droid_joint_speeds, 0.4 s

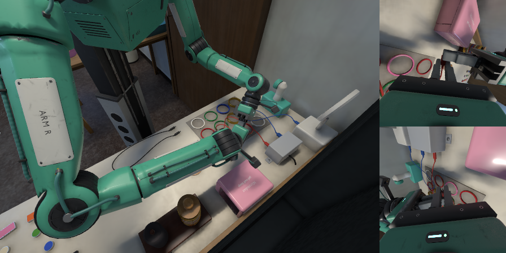R joints 20 40 -56 102 60 -40 58, 488 -87 914, 25 66 -71, -23 -67 -71, 7. L joints 14 6 -35 87 55 -76 14, 466 -70 912, -13 -70 -70, -23 -66 71, 12. Torso joints 872. Base. Camera 456 -505 1479, -25 58 -78, 94 34 -5

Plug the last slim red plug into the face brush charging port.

[0.00, 0.00, 0.00, 0.00, 0.00, 0.00, -0.01, 0.81, 0.00, 0.00, 0.00, 0.00, 0.00, 0.00, 0.00, 1.00, 0.000, 0.000, 0.000, 0.000]
